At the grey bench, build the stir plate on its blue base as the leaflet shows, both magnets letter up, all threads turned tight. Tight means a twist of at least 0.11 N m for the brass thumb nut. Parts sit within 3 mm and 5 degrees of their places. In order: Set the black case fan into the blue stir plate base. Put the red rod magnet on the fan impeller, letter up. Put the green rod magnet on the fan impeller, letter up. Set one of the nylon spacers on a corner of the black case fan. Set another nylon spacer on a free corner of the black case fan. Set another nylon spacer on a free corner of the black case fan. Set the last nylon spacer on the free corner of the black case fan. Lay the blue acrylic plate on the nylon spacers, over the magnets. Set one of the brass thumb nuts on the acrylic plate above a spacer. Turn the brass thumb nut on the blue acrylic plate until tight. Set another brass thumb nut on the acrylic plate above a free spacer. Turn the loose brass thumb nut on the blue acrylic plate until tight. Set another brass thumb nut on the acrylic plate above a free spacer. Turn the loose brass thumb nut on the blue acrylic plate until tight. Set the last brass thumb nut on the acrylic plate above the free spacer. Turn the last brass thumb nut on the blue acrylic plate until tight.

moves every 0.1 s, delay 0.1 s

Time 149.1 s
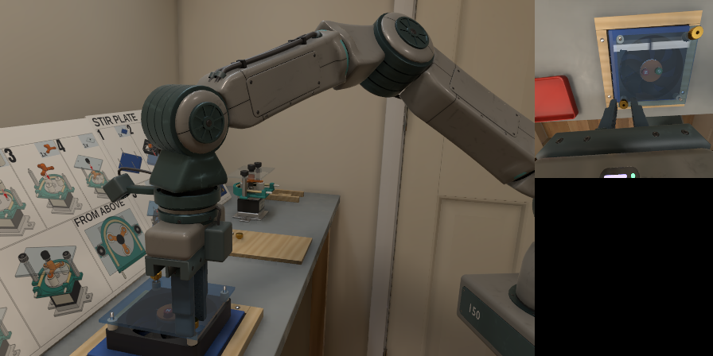C514 R481570364500600500517500599023e548492417

hold
hold
R500500500499501500476
hold
hold
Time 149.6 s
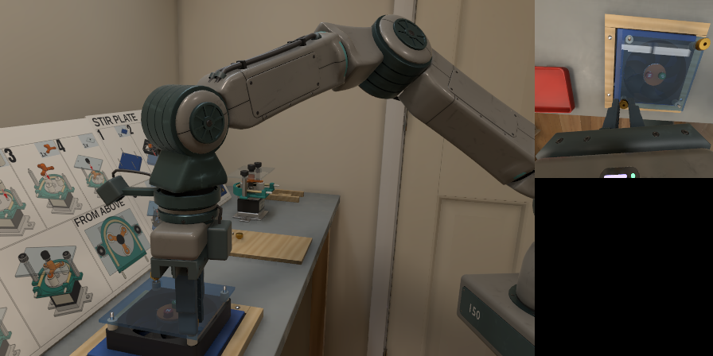C514 R481570364500600500512500599014e547493418

hold
R500500500500504500500
R500500500500523500500
R500500500500544500500
R500500500501556500500
R500500500501559500500
